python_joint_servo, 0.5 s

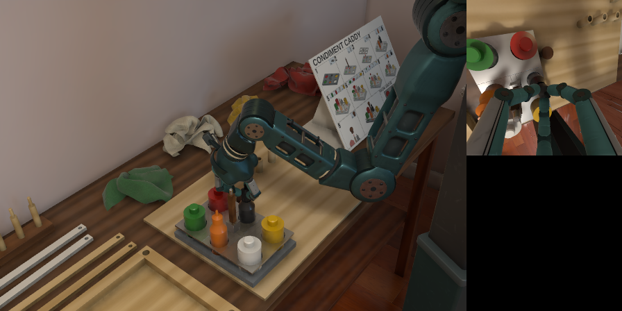R joints -63 10 118 -8 -96 158, 298 290 144, 24 -28 -93, -27 -94 21, 15, tips 0 -17 152, 13 7 151, -14 8 151. Torso joints 738. Base. Camera -532 614 887, 76 -28 -59, -37 -93 -5
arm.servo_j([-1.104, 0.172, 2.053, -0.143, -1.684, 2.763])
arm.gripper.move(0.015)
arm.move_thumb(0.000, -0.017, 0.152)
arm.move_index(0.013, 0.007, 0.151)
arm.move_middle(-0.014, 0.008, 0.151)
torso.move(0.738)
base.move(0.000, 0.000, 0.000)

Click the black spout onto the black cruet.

arm.servo_j([-1.101, 0.150, 2.008, -0.139, -1.618, 2.771])
arm.gripper.move(0.001)
arm.move_thumb(-0.001, -0.006, 0.146)
arm.move_index(0.002, 0.001, 0.145)
arm.move_middle(-0.001, -0.002, 0.144)
